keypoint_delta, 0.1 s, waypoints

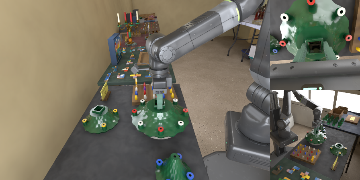R 66 357 503, 0 100 0, 9 0 100, 44. Base. Camera 478, -5 50 86, 100 9 0

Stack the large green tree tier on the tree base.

R501501501497499484501499515 B500500500
